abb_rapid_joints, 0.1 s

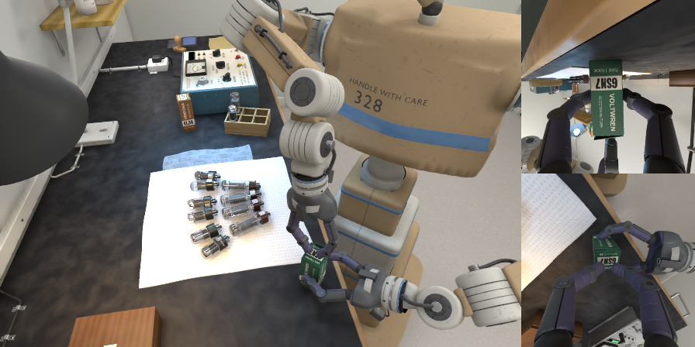R joints 118 -1 -116 80 -55 26 88, 447 -21 921, 9 19 -98, 0 98 19, 10, tips 0 -14 146, 0 13 146. L joints 69 27 -93 77 -18 31 -35, 444 -15 849, 0 -94 -34, 100 0 0, 36, tips 0 25 146, 0 -27 147. Torso joints 435. Camera 812 104 1468, -61 -41 -68, -54 84 -2
T_ROB_R: MoveAbsJ [118.2,-1.1,-116.2,80.2,-55.0,25.7,87.7], vmax, fine, tool0;
T_ROB_R: g_MoveTo 9.7;
T_ROB_R: Set_thumb [0.0,-13.5,146.2];
T_ROB_R: Set_index [0.0,12.8,146.4];
T_ROB_L: MoveAbsJ [69.1,27.1,-92.9,76.9,-18.1,30.7,-35.2], vmax, fine, tool0;
T_ROB_L: g_MoveTo 36.1;
T_ROB_L: Set_thumb [0.0,25.4,146.3];
T_ROB_L: Set_index [0.0,-27.3,147.1];
Set_torso [434.5];

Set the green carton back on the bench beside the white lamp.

T_ROB_R: MoveAbsJ [117.9,-0.8,-116.0,81.0,-54.9,24.9,88.2], vmax, fine, tool0;
T_ROB_R: g_MoveTo 10.3;
T_ROB_R: Set_thumb [0.0,-13.6,146.2];
T_ROB_R: Set_index [0.0,12.9,146.4];
T_ROB_L: MoveAbsJ [69.0,27.1,-93.0,76.8,-18.1,30.6,-35.3], vmax, fine, tool0;
T_ROB_L: g_MoveTo 21.3;
T_ROB_L: Set_thumb [0.0,18.5,144.5];
T_ROB_L: Set_index [0.0,-17.1,145.0];
